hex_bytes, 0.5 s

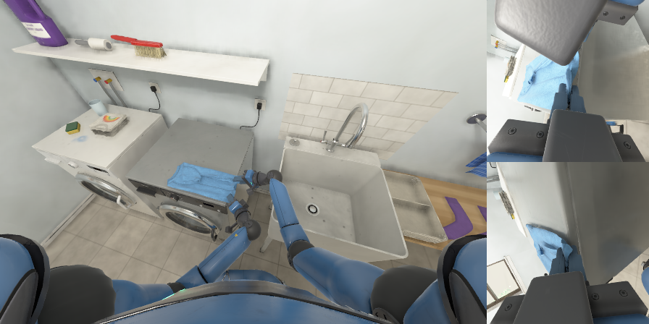R -36 734 477, -78 54 30, 52 84 -16, 9. L -63 735 373, -42 41 81, 52 84 -16, 8. Base. Camera 747, 0 77 63, 100 0 0

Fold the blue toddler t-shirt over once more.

8028047F1800800800F4880A8097F8800800800E98800800800
